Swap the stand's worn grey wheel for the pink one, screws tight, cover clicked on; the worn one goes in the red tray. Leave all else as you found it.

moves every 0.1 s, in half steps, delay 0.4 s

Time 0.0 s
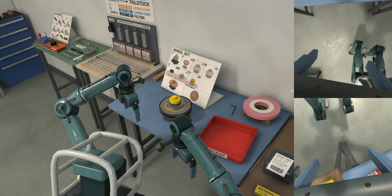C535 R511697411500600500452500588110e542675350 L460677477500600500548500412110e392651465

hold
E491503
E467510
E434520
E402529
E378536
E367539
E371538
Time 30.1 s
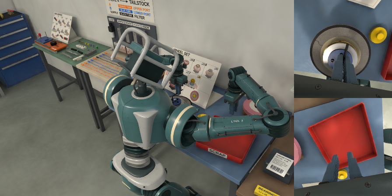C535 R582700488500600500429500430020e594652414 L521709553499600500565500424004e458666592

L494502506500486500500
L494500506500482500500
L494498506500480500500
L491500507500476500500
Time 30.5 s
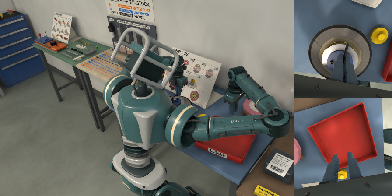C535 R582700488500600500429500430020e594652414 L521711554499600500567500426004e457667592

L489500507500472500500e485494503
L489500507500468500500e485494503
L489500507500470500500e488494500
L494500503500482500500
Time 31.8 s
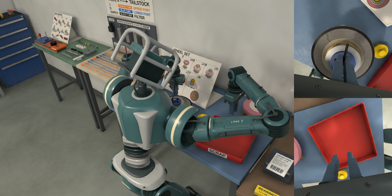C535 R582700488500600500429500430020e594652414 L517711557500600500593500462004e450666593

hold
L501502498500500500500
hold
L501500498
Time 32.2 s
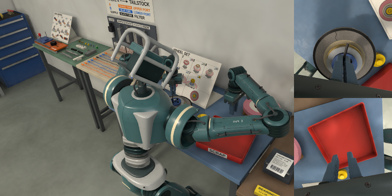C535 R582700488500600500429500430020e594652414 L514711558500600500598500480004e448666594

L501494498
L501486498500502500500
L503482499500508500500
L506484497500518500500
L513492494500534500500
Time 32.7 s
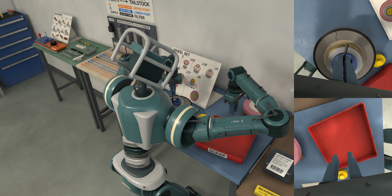C535 R582700488500600500429500430020e594652414 L514711558499600500598500481004e448666594

L519498491497546501500
L521502489497552501500
L521502489497554501500
L519502488498550499500
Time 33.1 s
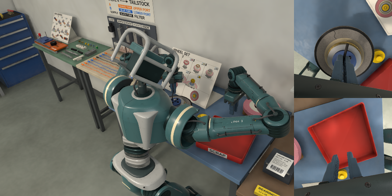C535 R582700488500600500429500430020e594652414 L515708557499600500596500470004e449665593

L516502489500542500500
L510500494500526500500e514492496
Le503494499
hold
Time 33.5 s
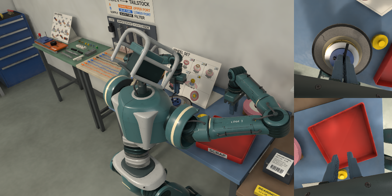C535 R582700488500600500429500430020e594652414 L520708554498600498574500432004e457666592

hold
L499508502
L499514502500498500500
L499512502500496500500
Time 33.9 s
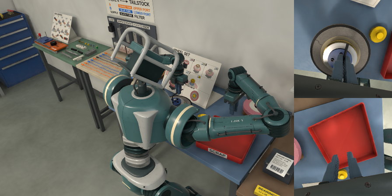C535 R582700488500600500429500430020e594652414 L522708553498600499565500424004e458666592

L499508502500494500500
L499506502500494500500
L499506502500494500500
hold
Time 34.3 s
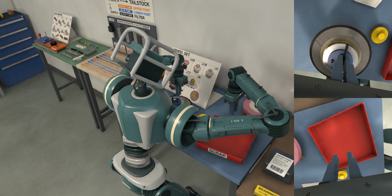C535 R582700488500600500429500430020e594652414 L521710554498600499566500425004e458667592

L501500503
hold
L499500502
L497500501
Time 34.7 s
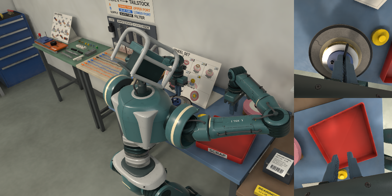C535 R582700488500600500429500430020e594652414 L521711554498600498569500428004e457667592

L498500499
L499500497
L499500497
hold
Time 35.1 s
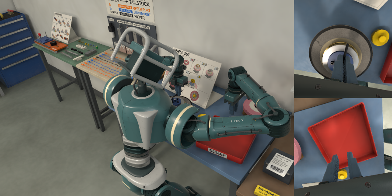C535 R582700488500600500429500430020e594652414 L521711554498600498569500428004e457667592

L501500498
L503500499
hold
L502500501
L501500503
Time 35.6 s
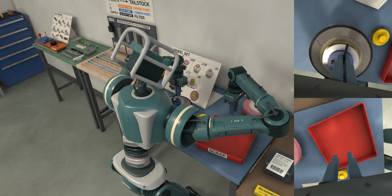C535 R582700488500600500429500430020e594652414 L521711554498600498569500428004e457667592

L502502501500502500500
L500502500500504500500
L501502498500504500500
L501502498500504500500
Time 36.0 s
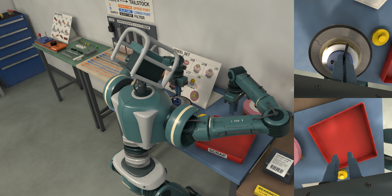C535 R582700488500600500429500430020e594652414 L521711554498600498569500428004e457667592

L501502498500504500500
hold
L497502501500496500500
L495500504500488500500
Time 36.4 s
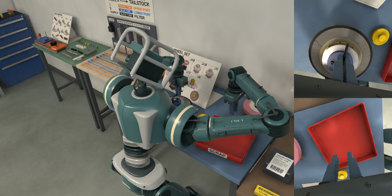C535 R582700488500600500429500430020e594652414 L521711554498600498568500426004e458667592

L494500506500482500500
L494500506500480500500
L491500507500476500500
L489500507500472500500
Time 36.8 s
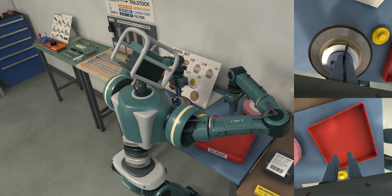C535 R582700488500600500429500430020e594652414 L521712554498600498568500427004e457668592

L489500507500468500500
L486500508501466503500
L490500506501478503500
hold
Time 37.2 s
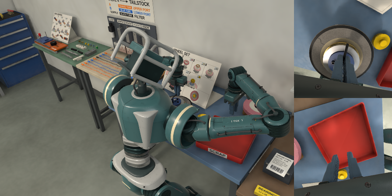C535 R582700488500600500429500430020e594652414 L520712555498600498578500437004e455668593

L496500502499494502500
hold
L496502502499494502500
L491502504499482502500
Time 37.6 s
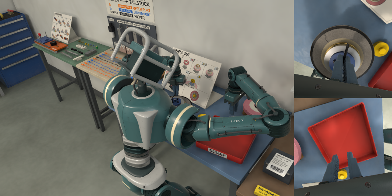C535 R582700488500600500429500430020e594652414 L518712556499600498588500452004e452668593

L485502505499468502500
L483502506501462503500
L484502504501462503500
L484502504499464502500e477492503
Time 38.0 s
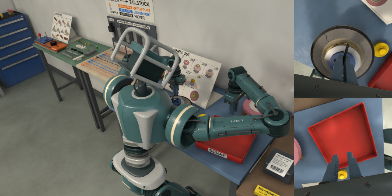C535 R582700488500600500429500430020e594652414 L518712557499600498588500453004e452668593

L485502502499464502500
L484500500500466500500
L487500499500470500500
L491492499500482500500
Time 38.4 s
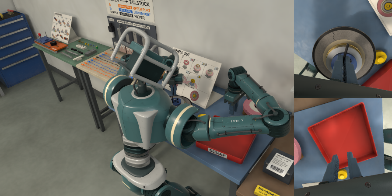C535 R582700488500600500429500430020e594652414 L514712558499600498598500480004e447667594

L498482499500496500500
L508472502500518500500
L518474506500542500500
L525484508500560500500
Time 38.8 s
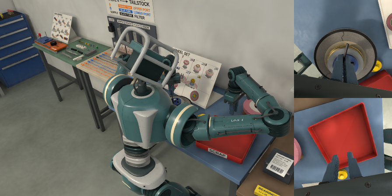C535 R582700488500600500429500430020e594651414 L511712558500600497600500504004e444666594

L530496508501572498500
L532500509501576498500
L530502508501574498500
L524508507501560498500
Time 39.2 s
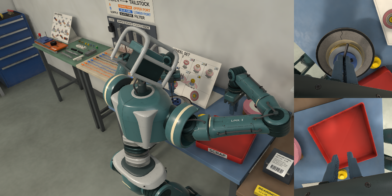C535 R582700488500600500429500430020e594651414 L513707559500600497599500489004e446665594

L516514505500540500500
L508512502500520500500
hold
hold
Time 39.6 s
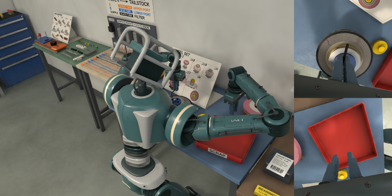C535 R582700488500600500429500430020e594651414 L520707561498600499575500434004e454666593

hold
Re498500499 L500504500e497494501
L499510502
L499512502
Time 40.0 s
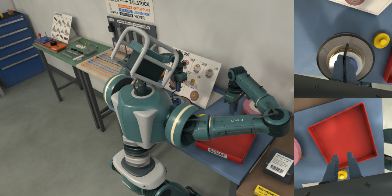C535 R582700488500600500429500430020e594651414 L522708561498600499565500424004e455667593

L500510500
L500508500
L500508500500498500500
L498506503500492500500
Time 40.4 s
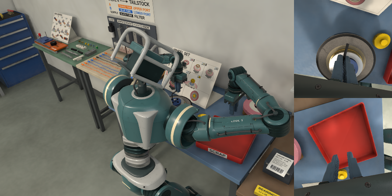C535 R582700488500600500429500430020e594651414 L521710561498600499565500424004e454667593

L497502505500486500500
L495500504500482500500
L494500506500480500500
L491500507500476500500
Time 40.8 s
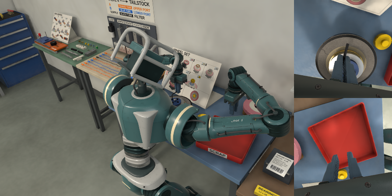C535 R582700488500600500429500430020e594651414 L521712561498600499566501425004e454668593

L490500508500472500500
L489500507500468500500
L488500509502466501500
L491500507501478503500
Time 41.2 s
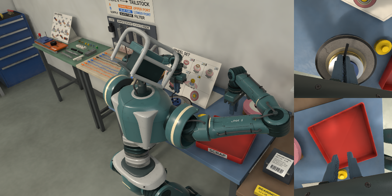C535 R582700488500600500429500430020e594651414 L520712563498600499576501436004e452668593

L496500502499490502500
hold
hold
L492500505499480502500
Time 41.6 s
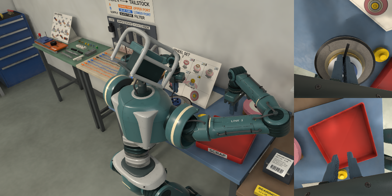C535 R582700488500600500429500430020e594651414 L518712564499600499588500452004e449668594

L487500506499466502500
L484500507499462502500
L484500504499462502500
L485500503500462500500
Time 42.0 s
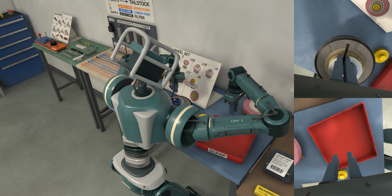C535 R582700488500600500429500430020e594651414 L517712564499600499590500457004e448668594

L485500502500464500500
L486500501500466500500
L487500499502468501500
L491492499502480501500
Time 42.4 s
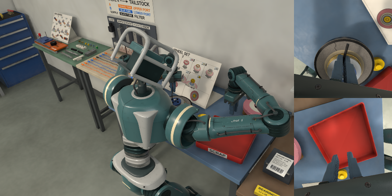C535 R582700488500600500429500430020e594651414 L514712566499600498598500480004e445668594

L501482498500496500500
L515472497498518499500e517482499
L527474493498540499500e532480498
L541484489498560499500
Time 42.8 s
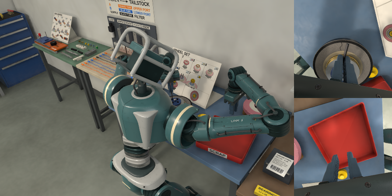C535 R582700488500600500429500430020e594651414 L511711566500600499600500505004e441668594

L551496488498574499500
L554502488500578500500
L554502488500576500500
L543508490499560497500
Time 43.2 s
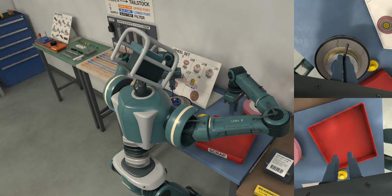C535 R582700488500600500429500430020e594651414 L517706564500600498598500478004e448665594

L527516493499540497500
L514512496500520500500
L504504498500506500500
hold
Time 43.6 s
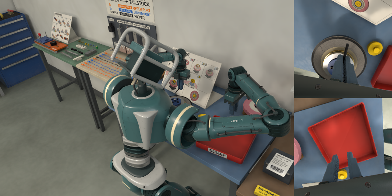C535 R582700488500600500429500430020e594651414 L527706562498600498575500434004e458666592

hold
L499506502
L499510502
L500510500
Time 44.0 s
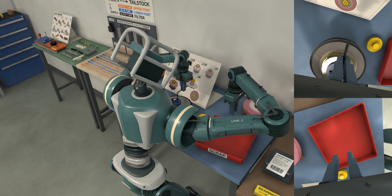C535 R582700488500600500429500430020e594651414 L529708561498600498565500424004e462667591

L500510500
L500510500
L499508502
L496506502500492500500
